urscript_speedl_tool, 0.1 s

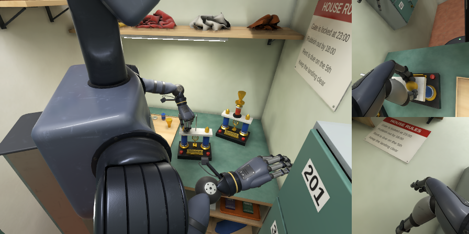R 293 464 379, 81 54 22, 52 -84 14, 96, tips 15 -12 123, 21 106 124, 4 106 125, -13 107 122, -28 104 102. L 41 634 837, 0 100 0, -46 0 89, 18, tips 16 -31 124, 23 -63 125, 6 -64 125, -10 -43 56, -22 -42 50. Base. Camera 1602, -1 55 83, 100 1 0

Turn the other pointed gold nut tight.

speedl(in_tool([0.000, 0.000, 0.000, 0.00, 0.00, 0.00]), a=5) # right
rq_move(0) # right
set_thumb([0.000, 0.000, 0.000]) # right
set_index([0.000, 0.000, 0.000]) # right
set_middle([0.000, 0.000, 0.000]) # right
set_ring([0.000, 0.000, 0.000]) # right
set_little([0.000, 0.000, 0.000]) # right
speedl(in_tool([0.000, 0.000, 0.000, 0.01, 0.01, -0.35]), a=5) # left
rq_move(212) # left
set_thumb([0.009, 0.070, 0.020]) # left
set_index([-0.001, -0.031, 0.010]) # left
set_middle([-0.003, -0.041, 0.011]) # left
set_ring([0.000, 0.000, 0.000]) # left
set_little([0.000, 0.000, 0.000]) # left
set_base([0.000, 0.000, 0.00])
